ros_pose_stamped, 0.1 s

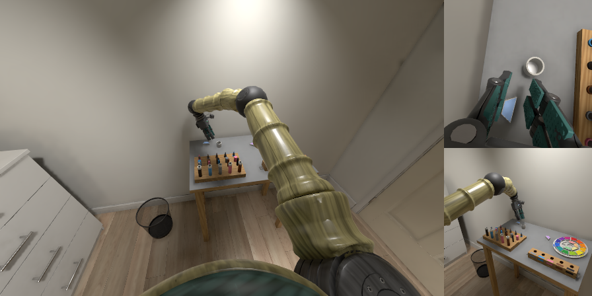R 960 -347 77, -18 -34 -92, -90 43 1, 32. Camera 128 -37 667, 71 -34 -62, -43 -90 0
pose: {position: {x: 0.9603, y: -0.3466, z: 0.0774}, orientation: {x: 0.525, y: -0.829, z: 0.098, w: 0.169}}
gripper: {position: 0.0318}

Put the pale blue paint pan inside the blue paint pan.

pose: {position: {x: 0.9730, y: -0.3258, z: 0.0671}, orientation: {x: 0.525, y: -0.830, z: 0.099, w: 0.163}}
